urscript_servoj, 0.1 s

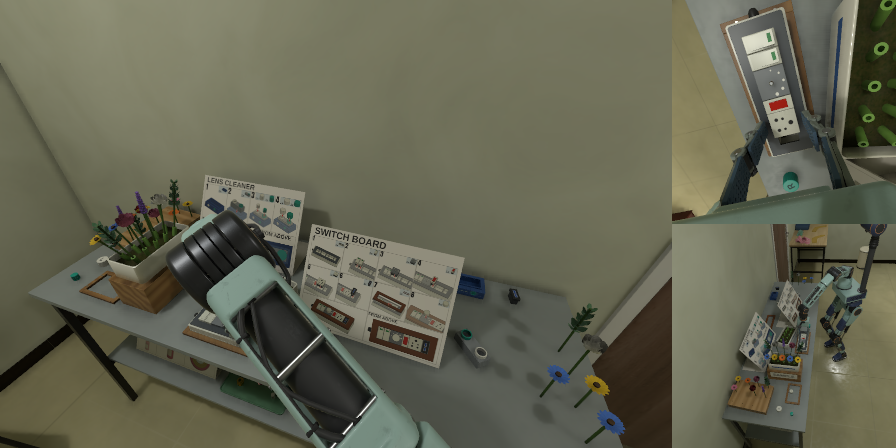R joints -43 61 -23 71 26 53 132, 560 314 842, 0 1 -100, 89 -45 -1, 61. Torso joints 382. Base. Camera 7 123 1536, 81 -11 -57, -14 -99 0
servoj([-0.7577, 1.0566, -0.4030, 1.2424, 0.4520, 0.9305, 2.3110])
rq_move(142)
set_torso([0.382])
set_base([0.000, 0.000, 0.0000])

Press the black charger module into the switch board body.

servoj([-0.7575, 1.0563, -0.4026, 1.2434, 0.4524, 0.9300, 2.3105])
